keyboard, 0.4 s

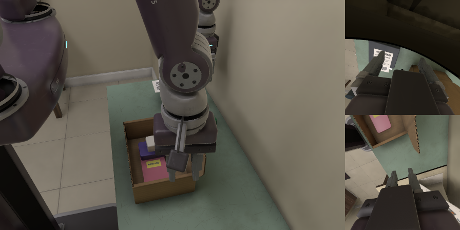R 17 385 298, 1 100 0, 100 -1 5, 32. L 88 436 743, 0 100 0, 33 0 -94, 94. Base. Camera 596, -1 64 76, 100 1 0

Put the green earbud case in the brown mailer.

L> d20 f60 s60 q1
